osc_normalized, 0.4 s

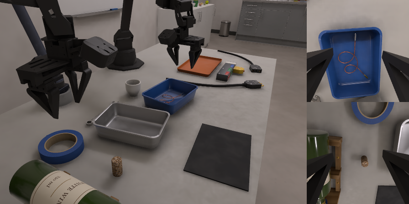R 274 -272 179, 1 0 -100, 2 100 0, 66. L 432 197 135, 9 3 -100, 90 -44 7, 66. Camera 551 -587 403, -25 84 -48, 95 30 2

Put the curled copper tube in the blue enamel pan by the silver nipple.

done
